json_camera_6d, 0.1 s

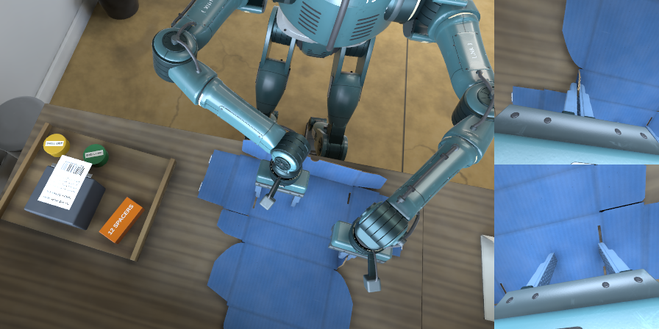R 72 79 841, -6 50 86, -96 -25 8, 79. L 219 199 757, -5 47 88, -96 -27 9, 2. Base. Camera 828, 2 -36 -93
{"right": {"position": [0.072, 0.079, 0.841], "rotation": [-0.256, 0.830, -0.496, -0.965, -0.251, 0.077], "gripper": 0.079}, "left": {"position": [0.219, 0.199, 0.757], "rotation": [-0.279, 0.840, -0.465, -0.959, -0.269, 0.088], "gripper": 0.002}, "base": [0.000, 0.000, 0.000]}

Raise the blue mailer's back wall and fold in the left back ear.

{"right": {"position": [0.070, 0.083, 0.857], "rotation": [-0.245, 0.837, -0.488, -0.967, -0.247, 0.062], "gripper": 0.079}, "left": {"position": [0.224, 0.180, 0.750], "rotation": [-0.280, 0.823, -0.494, -0.958, -0.272, 0.090], "gripper": 0.000}, "base": [0.000, 0.000, 0.000]}
